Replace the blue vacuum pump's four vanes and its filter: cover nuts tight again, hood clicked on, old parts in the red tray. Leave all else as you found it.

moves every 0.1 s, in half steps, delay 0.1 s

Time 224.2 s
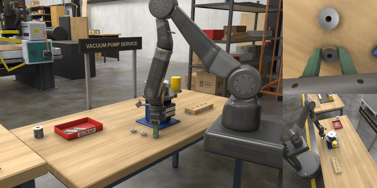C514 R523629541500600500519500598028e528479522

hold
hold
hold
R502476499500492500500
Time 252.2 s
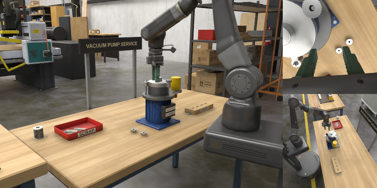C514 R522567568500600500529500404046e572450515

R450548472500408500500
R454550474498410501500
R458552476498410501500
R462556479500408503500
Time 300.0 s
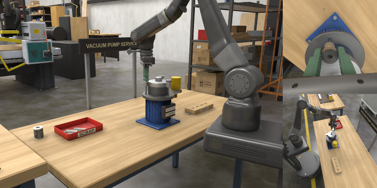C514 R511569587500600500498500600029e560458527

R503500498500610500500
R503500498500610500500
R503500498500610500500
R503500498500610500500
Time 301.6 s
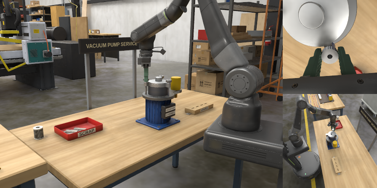C514 R512569587500600500485500401029e560458527

R500500497500524500500
hold
hold
R502498499
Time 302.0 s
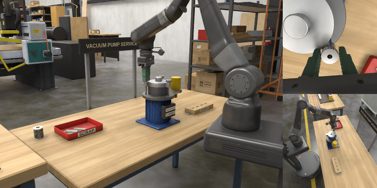C514 R512569586500600500456500410038e560458527

hold
hold
hold
R502498499500454500500
R502498499500408500500
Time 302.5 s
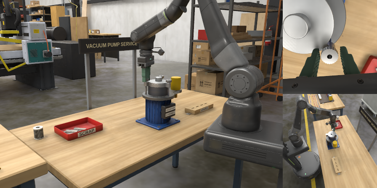C514 R512569586500600500457500410037e560458527

R502498499500390500500
R502500499500388500500
R502500499500388500500
R502498499500390500500
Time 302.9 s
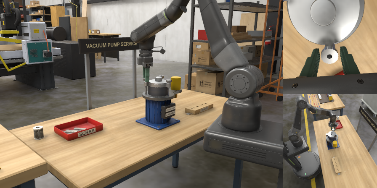C514 R512569586500600500530500405037e560458527

R500498497500390500500
R500498497500390500500
R502498499500388500500
R502498499500388500500
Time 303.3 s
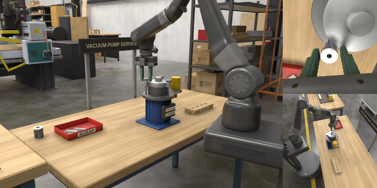C514 R512569586500600500590500457037e560458527

R502500499500390500500
R502500499500390500500
R502498499500390500500
R502498499500388500500
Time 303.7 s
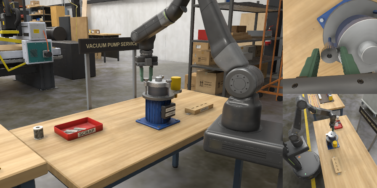C514 R512569586500600500592500538037e560458527

R502498499500388500500
R502498499500390500500
R500498497500390500500
R500498497500388500500
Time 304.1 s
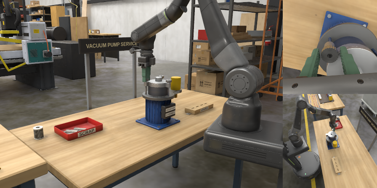C514 R512569587499600500534500594037e560458527

R502500499500388500500
R502500499500390500500
R502498499500390500500
R502498499500390500500
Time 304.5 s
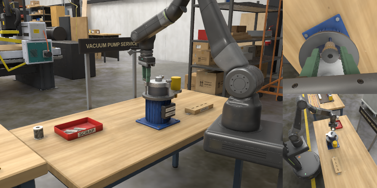C514 R512569586500600499454500589037e560458528

R502498499500388500500
R502498499501388502500
R500498497501390502500
R500500497500390500500
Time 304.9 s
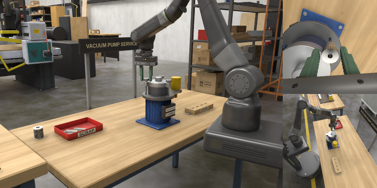C514 R512569587500600500403500525037e560458528

R502500499500388500500
R502498499500396500482
R503498498500438500500
R502498499500488500500
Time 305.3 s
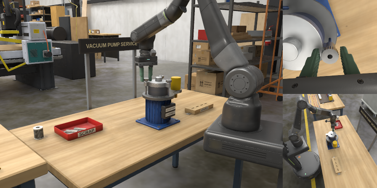C514 R512569586500600500415500447037e560458528

R502498499500546500500
R502498499501588502500
R502498499501606502500
R502498499500610500500
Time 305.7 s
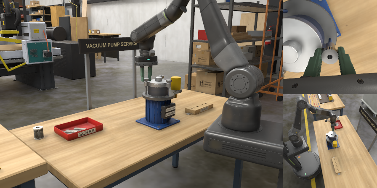C514 R512569586500600500405500470028e560458527

R502498499500612500500
R503498500500612500500
R503498500500610500500
R504498499500610500500
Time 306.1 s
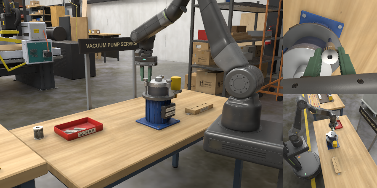C514 R511569586500600500413500550028e560458528

R504498499500610500500
R504498499500612500500
R504498499500612500500
R506498498499610498500
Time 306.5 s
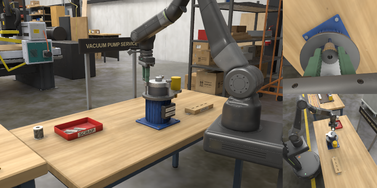C514 R511569587499600500478500598028e560458527

R505498496499610498500
R503498498500610500500
R503498498500610500500
R503498498500612500500
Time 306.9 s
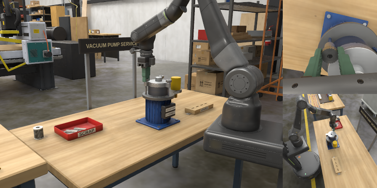C514 R512569587499600500557500582027e560458527

R503498498500612500500
R503498498500610500500
R503498498500610500500
R503498498500610500500
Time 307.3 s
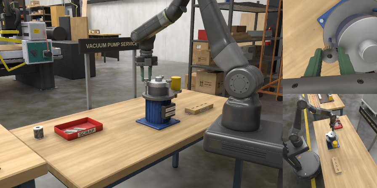C514 R512569587500600500599500514027e560458527

R503498498500610500500
R503500498500612500500
R503500498500612500500
R503500498500610500500
